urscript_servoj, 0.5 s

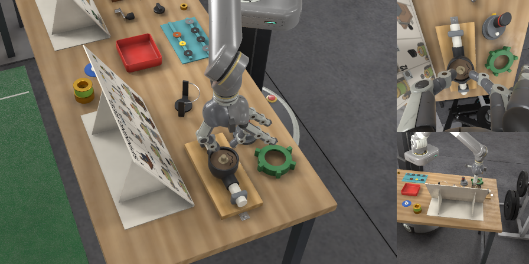R joints 17 39 23 82 -34 75 -124, 680 2 127, -3 5 -100, -36 93 6, 26, tips 0 -26 176, 30 125 157, 0 24 178, -30 121 161. Torso joints 721. Camera 1629 29 1272, -65 -7 -76, -14 99 3
servoj([0.2893, 0.6838, 0.4081, 1.4306, -0.5937, 1.3070, -2.1644])
rq_move(211)
set_thumb([0.000, -0.026, 0.176])
set_index([0.030, 0.125, 0.157])
set_middle([0.000, 0.024, 0.178])
set_ring([-0.030, 0.121, 0.161])
set_torso([0.721])

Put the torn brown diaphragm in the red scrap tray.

servoj([0.2712, 0.7417, 0.3928, 1.4102, -0.5894, 1.2493, -2.1036])
rq_move(210)
set_middle([0.000, 0.023, 0.178])
set_ring([-0.030, 0.124, 0.157])
